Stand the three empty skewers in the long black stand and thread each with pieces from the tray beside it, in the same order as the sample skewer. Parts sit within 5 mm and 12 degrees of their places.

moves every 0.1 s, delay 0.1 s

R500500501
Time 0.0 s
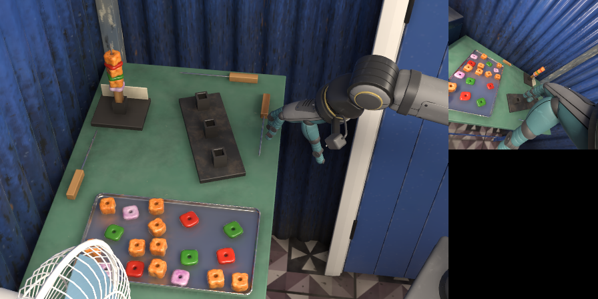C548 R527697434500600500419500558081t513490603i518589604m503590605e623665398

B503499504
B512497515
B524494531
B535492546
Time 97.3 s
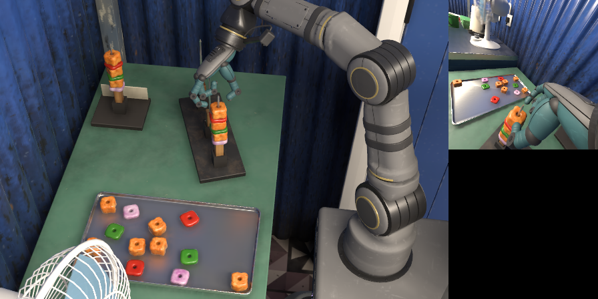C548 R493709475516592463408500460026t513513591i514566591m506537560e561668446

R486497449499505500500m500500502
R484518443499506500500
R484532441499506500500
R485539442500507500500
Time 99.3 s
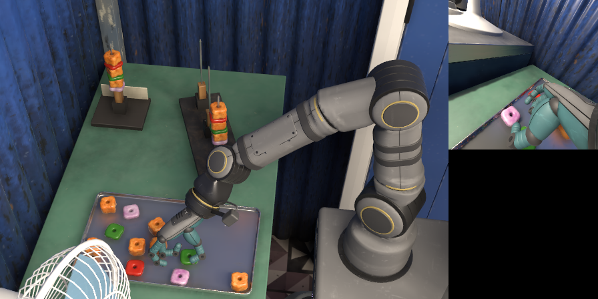C548 R476751408506591459401500486026t513513591i513566591m505537562e563666431

R501513489
R501517488
R501517491t500503500i500497500
R500513496t501505500i501495500
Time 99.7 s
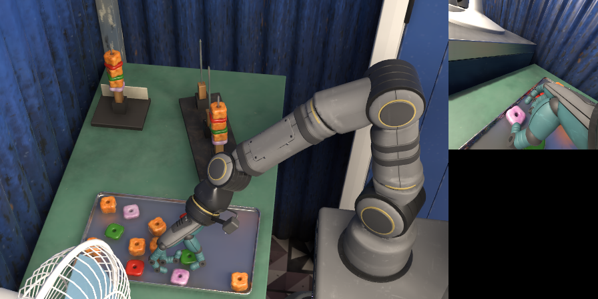C548 R476755405506591459401500486026t513513591i513566591m505537562e560666432

R500509498
Ri500495500
Ri500495500
Rt500502500i500495500
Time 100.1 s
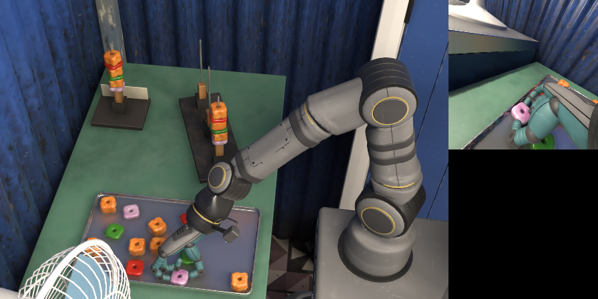C548 R476758404506591459401500487019t514517591i514561591m505537562e559666433

Rt499499500i500499500
Rt499502499i500498499m500500498
Rm500500497
R500494502t500505499i501495499
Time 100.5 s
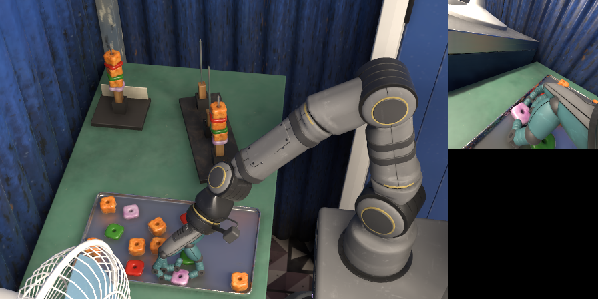C548 R476758404506591459401500486017t514518590i514559591m506537561e559666433

R501479505m500500497
R502464514500499501500t500503500
R504454527500497501500t500501500i500497499m500500497
R505452539500496500500
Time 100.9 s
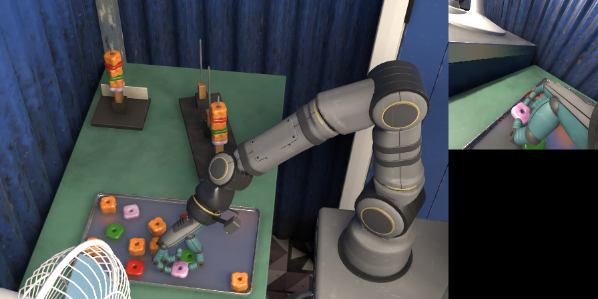C548 R476751407505591459401500486016t514518591i514558591m506537558e563666431

R506452546500495499500
R506454550500495499500t500502499i501496499
R507455551500494499500m500500499
R507455552500494500500t500503499i501495499
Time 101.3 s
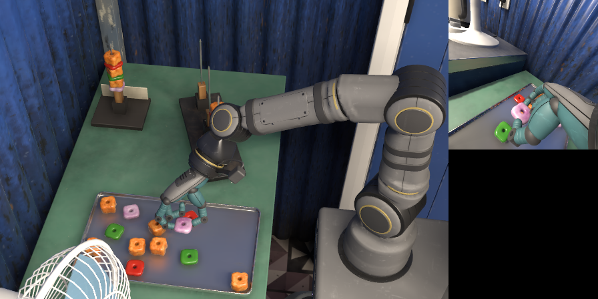C548 R478735421507591460402500481016t514519591i514558592m506537556e569665428

R507455552500494500500i501494498m500501498
R507455552500494500500
R507456552500494499500m500501498
R507459554500495499500
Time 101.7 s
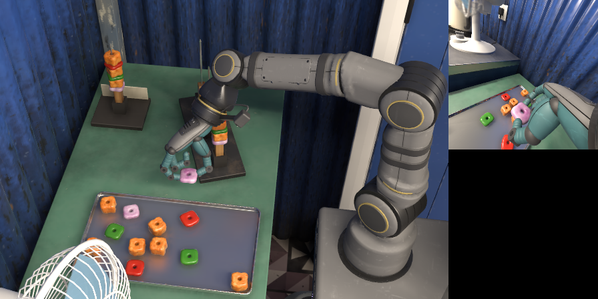C548 R481718440510591461404499473017t514519591i515558592m506538554e568665431

R507464556500495499500
R508471560500494500500
R508479563500494500500
R509485565500494500500e480512542
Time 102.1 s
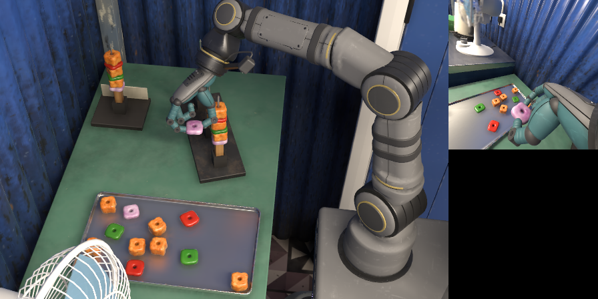C548 R483708459513591462406499467017t514519591i515558592m506538553e562667440

R509490566500494499500
R509494566500494500500
R509498567500494500500
R508501561500495500500
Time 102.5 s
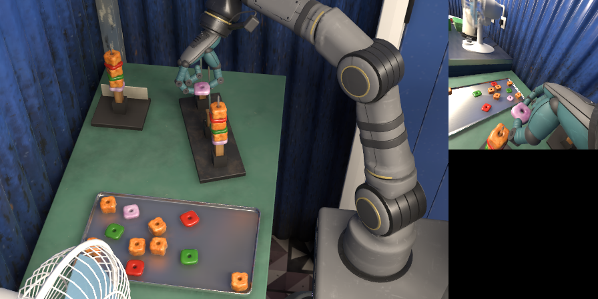C548 R486705478516591462408500461017t514519591i515558592m506538553e557671451

R507502553500496500500
R506502538500497500500
R503501521
hold
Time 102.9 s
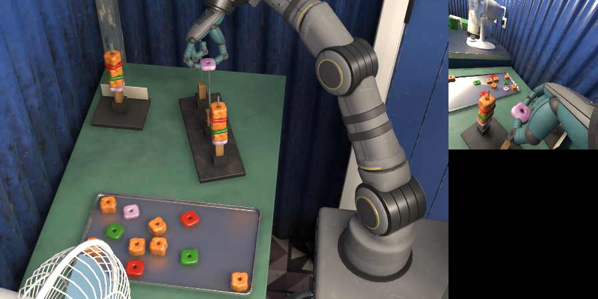C548 R488705496517591463410500457017t514519591i515558592m506538553e549682467

Rt500501499i500496499
Rt500500499i500497499m500499502
hold
R500500500m500499503
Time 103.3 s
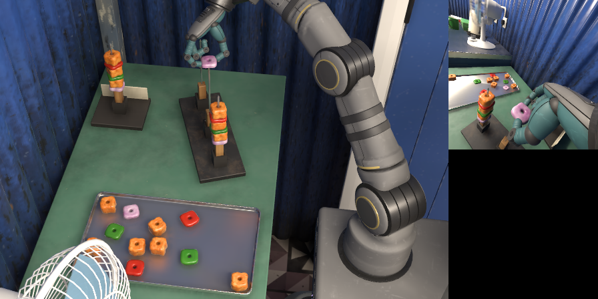C548 R488705496517591463410500457017t514518590i514558592m506537554e549682468

R499503501
R499506501
R499512501
R499518501
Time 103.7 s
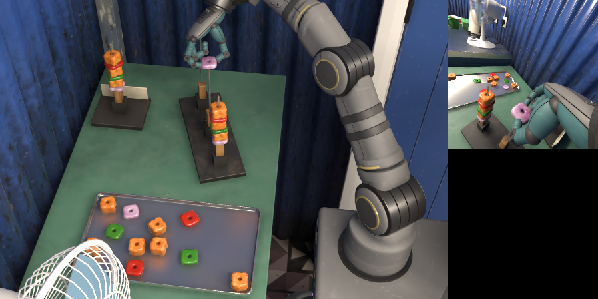C548 R488707497517591463410500457017t514518590i514558592m506537556e549682468

R499530500
R500543500
R500555500
R500562500
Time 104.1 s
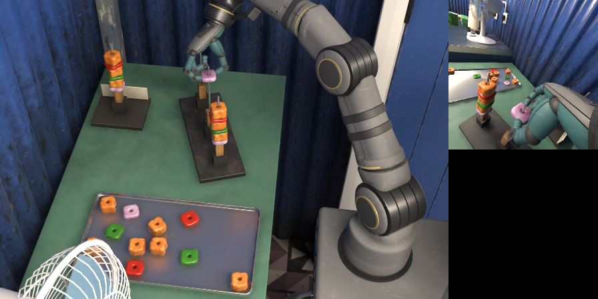C548 R488720497517591463410499457017t514518590i514558592m506537556e551681467

R500558500t500502500
R500549500
R500532500t500501500i500499500
R500517500t500499499i500501500
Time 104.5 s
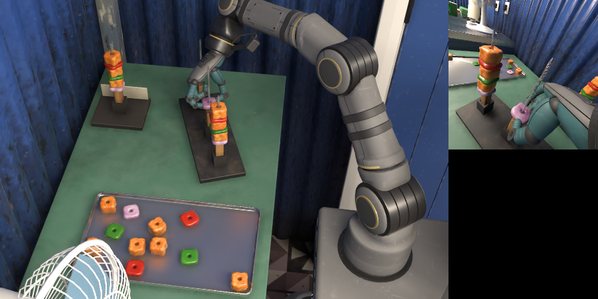C548 R488736497517591463410500457017t514518591i514558592m506537556e551682468

Rt500498500i500501500
R500502500t500497500i500502500
Rt500497500i500502500
Rt499497500i499503500
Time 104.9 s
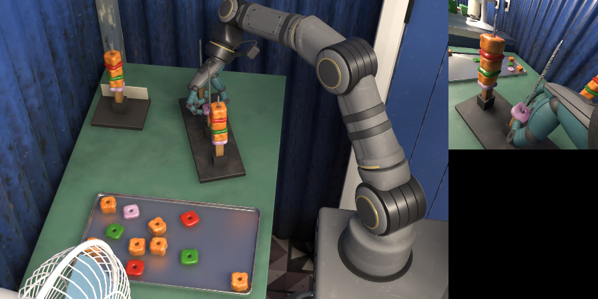C548 R488739497517591463410500457020t514516591i514560592m506537556e550682468

Rt499499500i499504500m500500502
Rm500500504
R499491500m500500504
R499475500m500500504
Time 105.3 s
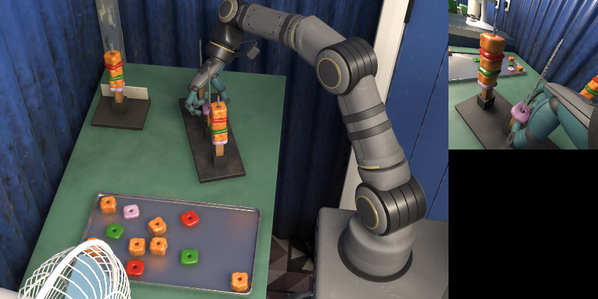C548 R488738497517591463410500457024t513514591i513564592m506537560e550682468

R500457500
R500443500
R500434500
R499431500
